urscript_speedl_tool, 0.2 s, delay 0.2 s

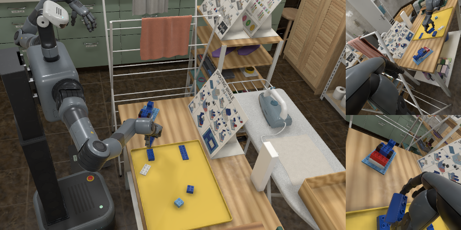R -21 1232 1136, 0 100 -1, 42 1 91, 38, tips 16 9 124, 27 82 125, 6 45 64, -13 42 57. L -435 925 1672, 0 100 0, -93 0 38, 96, tips 17 13 122, 29 -106 123, 6 -107 125, -18 -107 121. Base. Camera 2129, 5 68 73, 100 -7 0

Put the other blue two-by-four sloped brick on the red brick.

speedl(in_tool([0.063, 0.118, -0.014, 0.05, 0.00, -1.08]), a=5) # right
rq_move(195) # right
set_thumb([0.000, 0.000, 0.000]) # right
set_index([0.000, 0.000, 0.000]) # right
set_middle([0.000, 0.000, 0.000]) # right
set_ring([0.000, 0.000, 0.000]) # right
speedl(in_tool([0.000, 0.000, 0.000, 0.00, 0.00, 0.00]), a=5) # left
rq_move(0) # left
set_thumb([0.000, 0.000, 0.000]) # left
set_index([0.000, 0.000, 0.000]) # left
set_middle([0.000, 0.000, 0.000]) # left
set_ring([0.000, 0.000, 0.000]) # left
set_base([0.000, 0.000, 0.00])
